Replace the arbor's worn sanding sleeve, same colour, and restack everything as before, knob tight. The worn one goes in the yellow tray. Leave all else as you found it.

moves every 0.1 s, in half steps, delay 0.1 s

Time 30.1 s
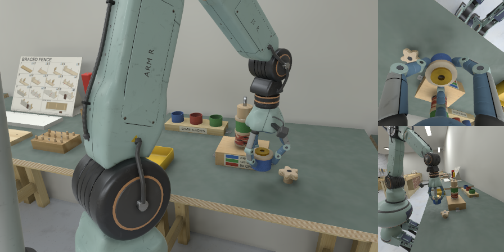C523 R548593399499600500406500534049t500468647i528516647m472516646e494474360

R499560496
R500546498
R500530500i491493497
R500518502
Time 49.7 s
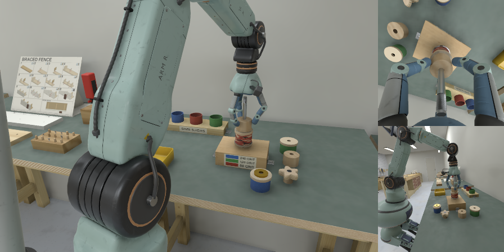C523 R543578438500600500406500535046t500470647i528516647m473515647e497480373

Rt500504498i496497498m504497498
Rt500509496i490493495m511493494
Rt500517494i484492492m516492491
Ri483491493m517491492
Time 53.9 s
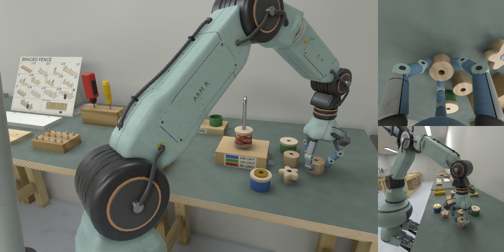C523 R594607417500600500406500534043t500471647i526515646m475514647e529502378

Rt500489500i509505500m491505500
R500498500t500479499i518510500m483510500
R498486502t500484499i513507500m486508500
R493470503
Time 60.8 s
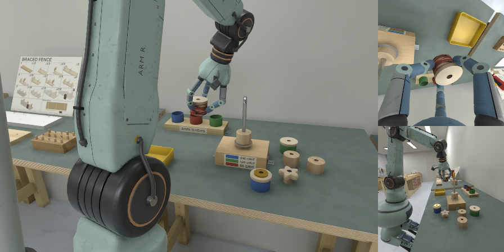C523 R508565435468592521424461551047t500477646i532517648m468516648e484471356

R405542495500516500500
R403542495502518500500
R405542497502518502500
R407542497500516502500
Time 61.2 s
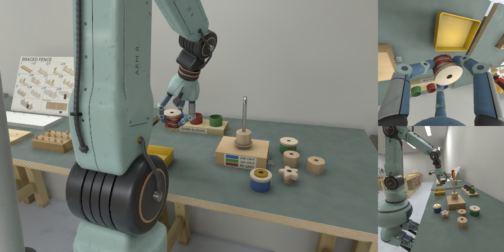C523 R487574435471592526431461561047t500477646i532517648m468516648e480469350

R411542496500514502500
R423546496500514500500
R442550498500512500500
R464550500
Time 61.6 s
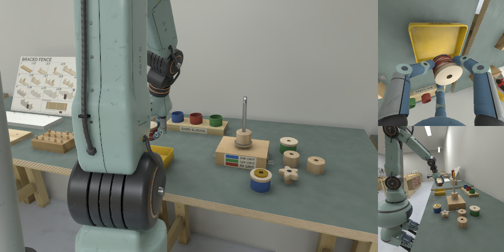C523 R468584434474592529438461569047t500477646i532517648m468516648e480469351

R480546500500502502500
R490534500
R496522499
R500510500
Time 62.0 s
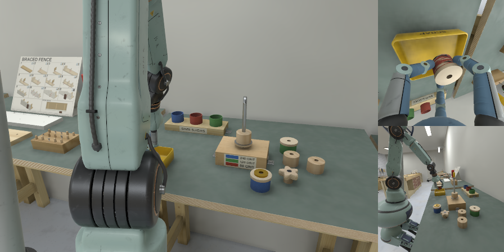C523 R462594434475592529441461571047t500477646i532517648m468516648e479471358

hold
hold
R496510499
R494524499
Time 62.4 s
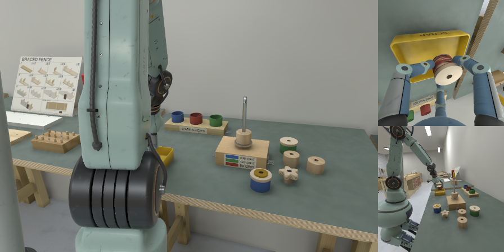C523 R462595434475592530441461570047t500477646i532517648m468516648e480471359

R496540499
R498548500
R500538500
R502524498
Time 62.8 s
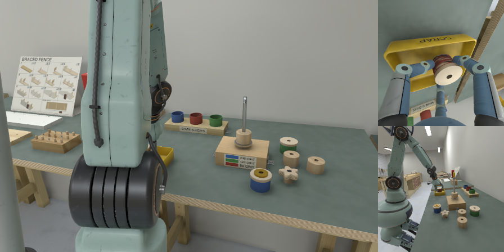C523 R461603434474592529441461570047t500477646i532517648m468516648e480474366

R500510498
hold
Rt500500501
Rt500501502
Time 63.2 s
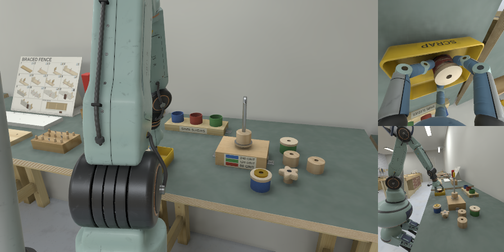C523 R461606434475592529441461570047t500477646i532517648m468516648e480475369

Rt500501503i510506500m490506500
hold
Rt500502501i512506501m488506501
Rt500501499i509505500m491505500
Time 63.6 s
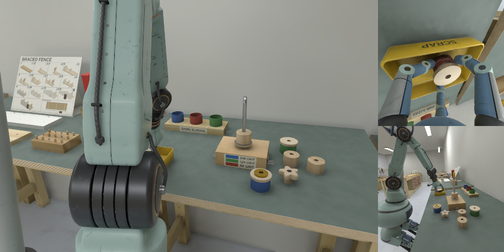C523 R461606434475592529441461570055t500477648i537520648m463520648e480475369

Rt500500498i503501500m497501500
Rt500499498i499500499m501500499
hold
Ri498500499m502500499
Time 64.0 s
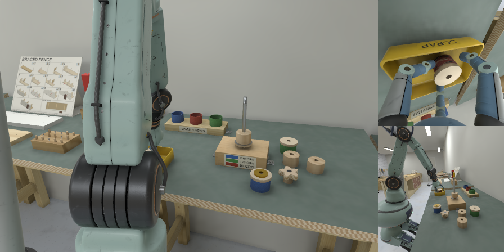C523 R461606434475592530441461570063t500477646i542523648m458523648e480475369

Ri499501499m501501499
Ri500501499
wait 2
R505498497
R507494493
R505486493
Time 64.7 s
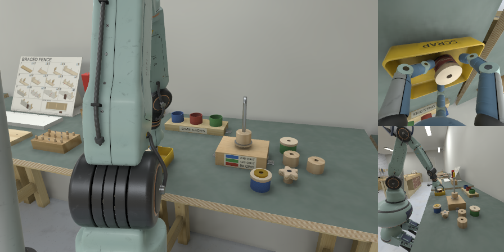C523 R462606433475592530441461570064t500477646i542524647m458524647e480475368

R501474496
R498452500
R498438502
R495448503500498498500
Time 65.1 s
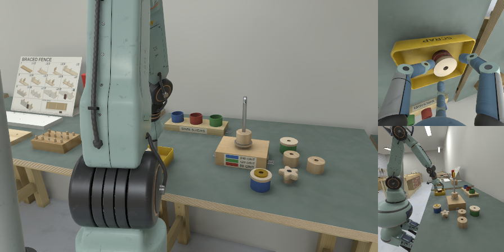C523 R462598433475592530441461570064t500477646i542524647m458524647e480472362

R495468507499496496500
R494484509494486491500
R495496507490478486500
R495500507489474484500
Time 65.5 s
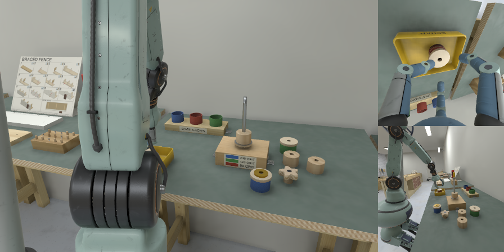C523 R461591434477594525434466567064t500477646i542524647m458524647e479470356

R495500507487472483500
R493502507487472481500
R493504507487474481500
R494504509489474482500
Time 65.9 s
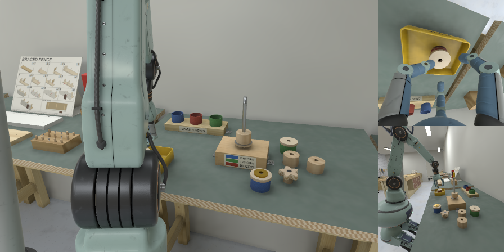C523 R460592435486598512418482554064t500477646i542524647m458524647e478472362

R494506509489472484500
R493506507489474484500
R493506507491478484500
R495504503494486491500
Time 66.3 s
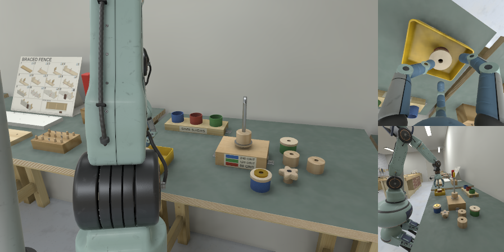C523 R459593436498600502407497538064t500477646i542524647m458524647e476475369

hold
R500500500
hold
Rt500485500i494497499m506497499
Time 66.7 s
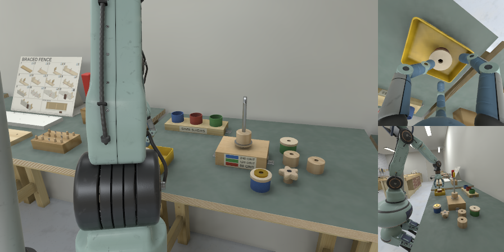C523 R459593437500600500406500534064t500477646i542524647m458524647e475476371

Rt500478500i497498499m503499499
Ri498499500
hold
hold
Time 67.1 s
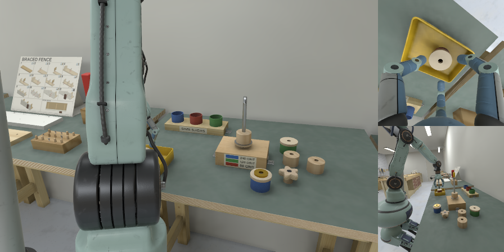C523 R459593437500600500406500534072t500457647i539522646m462522646e475476371

Rt500499500
R500502500
R502516498
R502532498
R502540498
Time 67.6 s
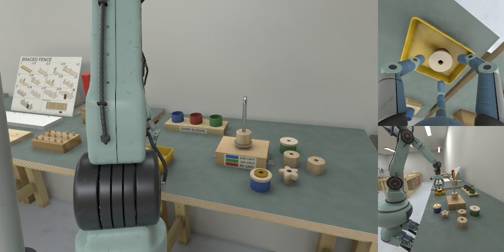C523 R459596436500600500406500534074t500455647i539523647m461523646e475476372

R502536500
R502522500
hold
hold
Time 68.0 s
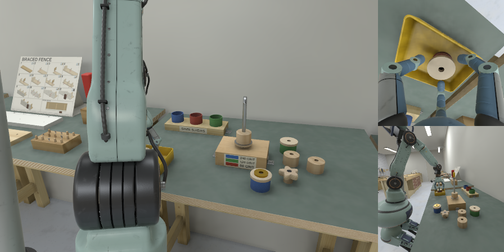C523 R459602436500600500406500534074t500455647i539523647m461523646e474478376

hold
Rt500512500i490494500m510494500
hold
Rt500512500i489494500m510494500
Rt500511500i489494500m510494500
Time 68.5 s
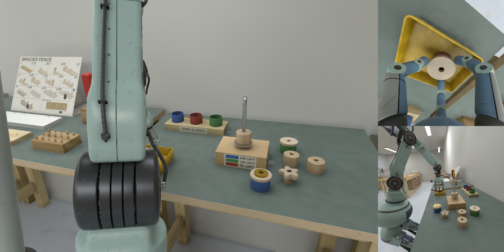C523 R459602436500600500406500534056t500465647i532518647m469518647e474478376

Rt500501500i498499500m501499500
Rt500504498i494496497m506497498
Rt500508496i489493495m511493495
Rt500512496i486491494m514492495
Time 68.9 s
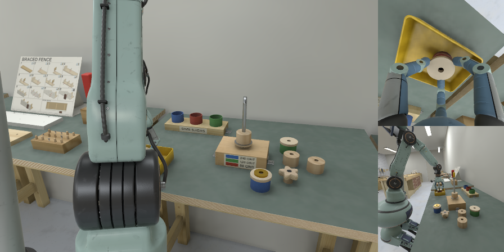C523 R459602436500600500406500534052t500467647i530517647m471517647e474478376

hold
hold
R500488500
R503474505
R516466523500508500500
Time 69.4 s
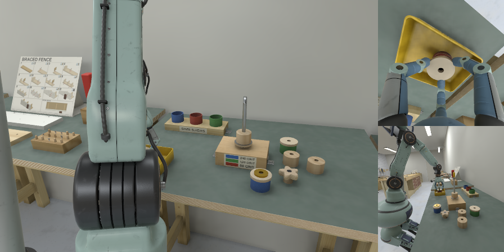C523 R459601436500600500406500534050t500468646i529517646m472517646e474478376

R529466542500516500500
R542474562500522500500
R551482578500526500500
R556486585500526500500
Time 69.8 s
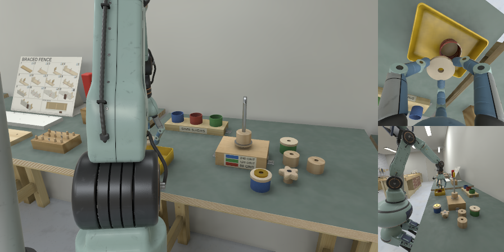C523 R465594445500600500410500544050t500468646i529517646m472517646e476478377

R558488586500528500500m512491496
R558488584500528498500
R556488583500528498500
R556488585502528500500
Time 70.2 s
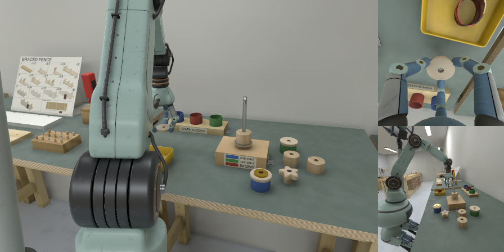C523 R478591463500600499421500561050t500468646i529517646m471517646e479486388

R558488586502530500500
R556488583502528498500
R556486585502528498500
R556486585500528500500
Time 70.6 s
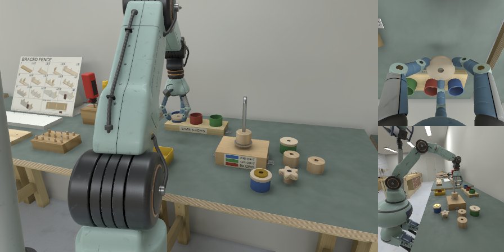C523 R490588481500600500436500577050t500468646i529517646m471516646e483497400

R554488583500528500500
R548494572502524498500
R537502555502520498500i488491496
R522512534
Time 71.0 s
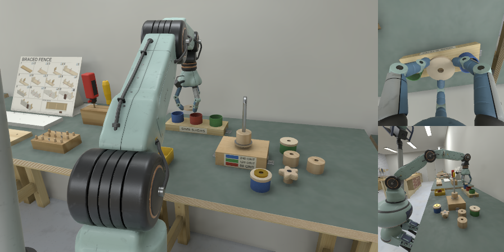C523 R502586498500600499453501588050t500468646i529517646m471516646e488517413

R509520518502504500500
R501512506
hold
R500500500
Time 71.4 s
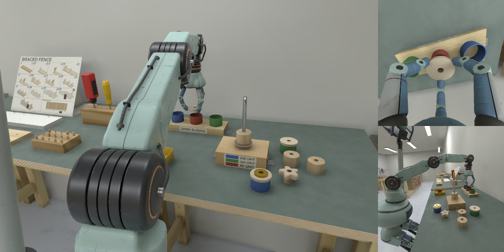C523 R505589503500600500458500591050t500467646i529516646m471516646e489528418

hold
R500502500
R502512502
R506524503
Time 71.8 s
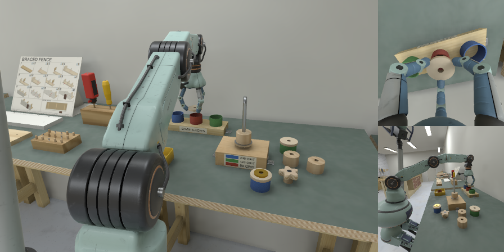C523 R505589503500600500458500591050t500467646i529516646m471516646e489527418

R506528503
R502524502
R500514500
hold
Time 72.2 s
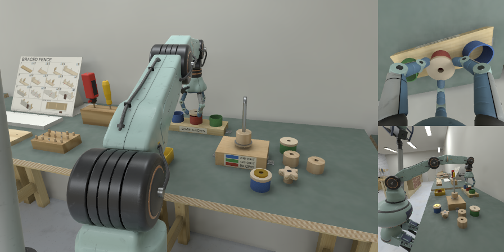C523 R506594504500600500458500591050t500467646i529516646m471516646e490529418

hold
R500500500t500509497i491493497m509493496
R500502502t500503499i497498499m503498499
Rt500499500i501501500m499501500
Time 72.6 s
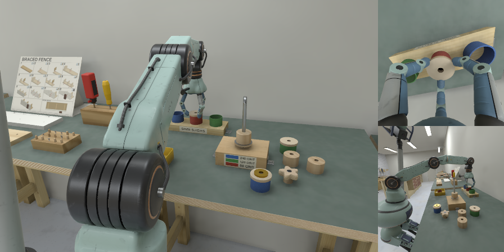C523 R506595504500600500458500591050t500467646i529516646m471516646e490529418

R500502500t500497500i503502500m497502500
Rt500495500i504502500m496502500
Rt500488500i510506500m490506500
Rt500490500i508504500m492504500
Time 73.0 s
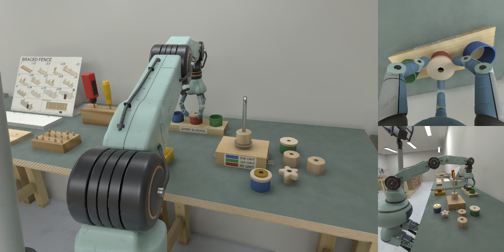C523 R506595504500600500458500591058t500463647i532518646m468518646e490529418

R500498500t500494500i505503500
R500486500
R500476498
R503476494504500501500
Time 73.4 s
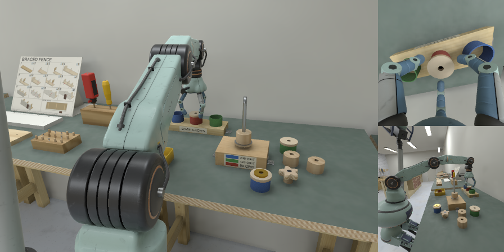C523 R506593504500600500458500591074t500455647i539522646m461522646e490529418

R506482489509500504500
R506490487519500509500
R507498485526500513500
R507506485530500516500
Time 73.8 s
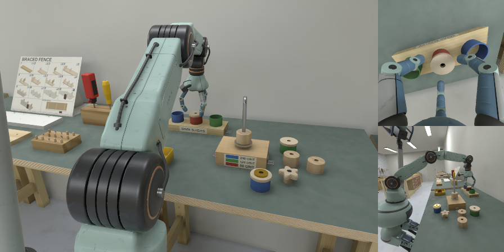C523 R506590502495599510458488590074t500455647i538522646m461522646e491518413

R509510485530500516500
R509514485528500513500
R506512487525500511500
R503508492515500507500
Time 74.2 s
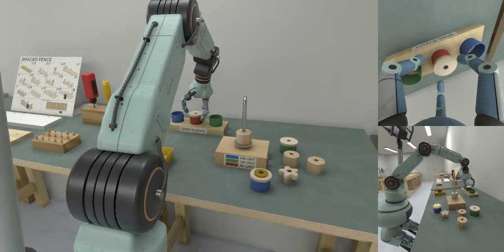C523 R508593499485594532460465585074t500455647i538522646m461522646e494503403

hold
hold
R500500500
Rt500508500i504502500m497502500
Rt500505501
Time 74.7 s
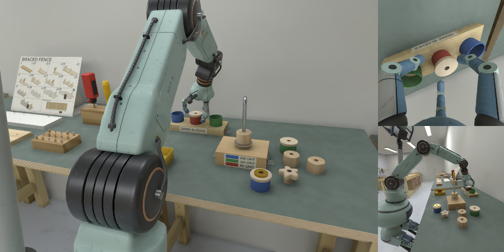C523 R508593499483592536461461583074t500455647i538522646m461522646e495501400

Rt500505501
Rt500505501
Rt500506500
Rt500507500
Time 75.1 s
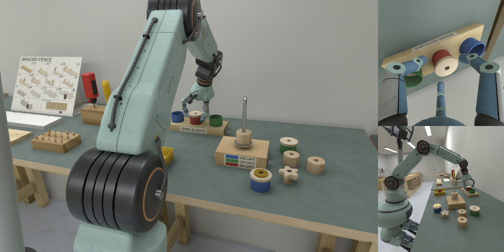C523 R508593499483592536461461583074t500462648i542524646m458524646e495501400

Rt500507499
Rt500507499
Rt500507499
Rt500506499
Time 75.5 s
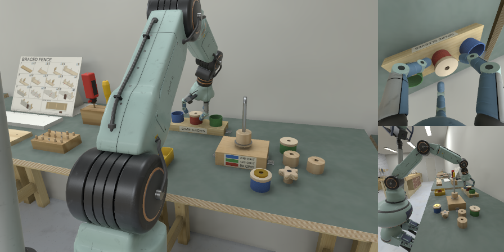C523 R508593499483592535461461583068t500470647i542524646m458524646e495501400

Rt500505500
hold
hold
R500508500
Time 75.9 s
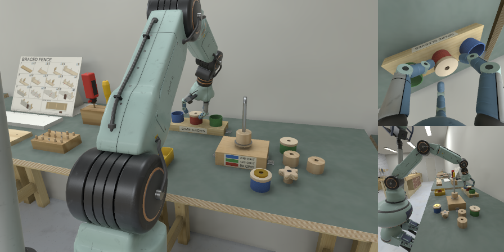C523 R508593499483592535461461583064t500477647i542524646m458524646e495501400

R500516500
R500526500
R498530502
R497524506
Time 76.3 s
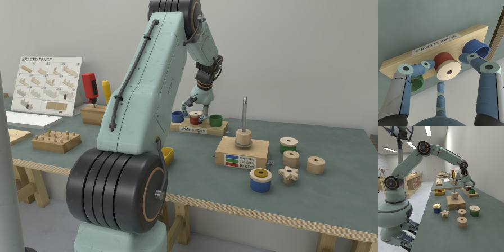C523 R508597499483592535461461583064t500477647i542524646m458524646e495502401

R497514508
R497504506
hold
hold
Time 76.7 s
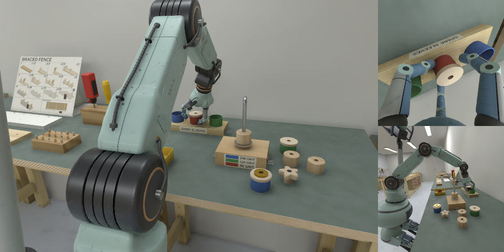C523 R507600500483592535461461583064t500477647i542524646m458524646e495504403

R500500500
Ri491495500m509495500
Ri492496501m508496501
Ri492496501
Ri492496501m507496501
